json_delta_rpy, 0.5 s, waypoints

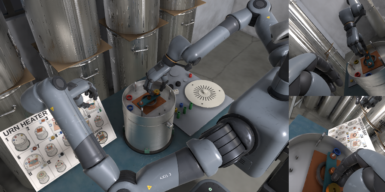R 479 68 266, 0 -1 -100, 36 93 -1, 28, tips 16 23 123, 26 69 124, 6 68 123, -13 42 60. L 523 366 373, 10 -33 -94, -26 90 -35, 20, tips 17 -29 123, 25 -65 125, 6 -65 124, -14 -66 121. Base. Camera -51 624 991, 52 -48 -70, -67 -74 0

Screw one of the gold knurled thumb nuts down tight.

{"right": {"position": {"x": -1.5, "y": 1.3, "z": 0.0}, "rotation": {"roll": 0.4, "pitch": -0.1, "yaw": 48.8}, "thumb": {"thumb_x": -0.2, "thumb_y": -0.2, "thumb_z": -0.4}, "index": {"index_x": 0.0, "index_y": -0.7, "index_z": 0.0}, "middle": {"middle_x": 0.0, "middle_y": 0.1, "middle_z": 0.9}, "ring": {"ring_x": 0.1, "ring_y": -1.2, "ring_z": 6.5}}, "left": {"position": {"x": -0.4, "y": 0.3, "z": 0.0}, "thumb": {"thumb_x": -0.1, "thumb_y": 0.8, "thumb_z": 0.5}, "index": {"index_x": 0.1, "index_y": -0.2, "index_z": 0.0}, "middle": {"middle_x": 0.0, "middle_y": -0.4, "middle_z": 0.3}, "ring": {"ring_x": 0.0, "ring_y": -0.1, "ring_z": 0.0}}}
